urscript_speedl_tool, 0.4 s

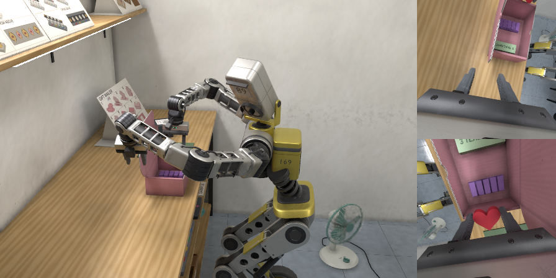R -145 742 1733, -3 100 1, -100 -4 7, 57. L -267 665 1429, 3 88 47, 100 1 -9, 49. Base. Camera 863, 0 37 93, 100 0 0

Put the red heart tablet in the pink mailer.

speedl(in_tool([0.226, 0.004, 0.010, 0.00, -0.02, 0.03]), a=5) # right
rq_move(129) # right
speedl(in_tool([0.000, 0.000, 0.000, 0.00, 0.00, 0.00]), a=5) # left
rq_move(140) # left
set_base([0.000, 0.000, 0.000])
